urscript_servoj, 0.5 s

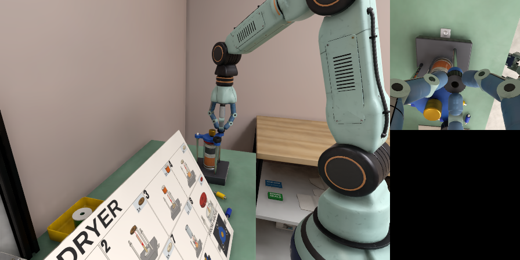R joints 38 1 110 7 61 163, 311 -233 179, 0 0 -100, -92 40 0, 21, tips 0 -19 147, 16 9 147, -16 10 146. Torso joints 223. Base. Camera 203 543 448, 24 -91 -35, -96 -27 3
servoj([0.6572, 0.0241, 1.9262, 0.1211, 1.0565, 2.8420])
rq_move(217)
set_thumb([0.000, -0.019, 0.147])
set_index([0.016, 0.009, 0.147])
set_middle([-0.016, 0.010, 0.146])
set_torso([0.223])
set_base([0.000, 0.000, 0.0000])

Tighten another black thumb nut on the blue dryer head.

servoj([0.6556, 0.0260, 1.9248, 0.1196, 1.0587, 2.9023])
rq_move(224)
set_thumb([0.000, -0.018, 0.146])
set_index([0.014, 0.008, 0.146])
set_middle([-0.014, 0.008, 0.146])
set_base([0.000, 0.000, -0.0001])
